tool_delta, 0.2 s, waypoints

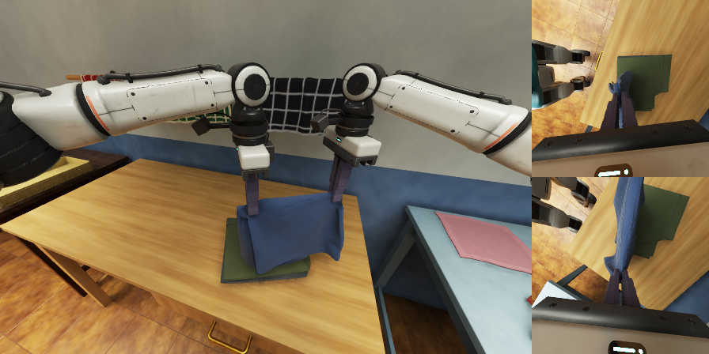R 179 285 366, 0 100 -1, -21 1 98, 7. L -32 284 318, -1 100 0, -23 0 97, 7. Base. Head 0 32. Camera 1387, 0 53 85, 100 0 0

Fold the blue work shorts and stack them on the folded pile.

R500500500500500500499 L500500499500500500498 B500500500
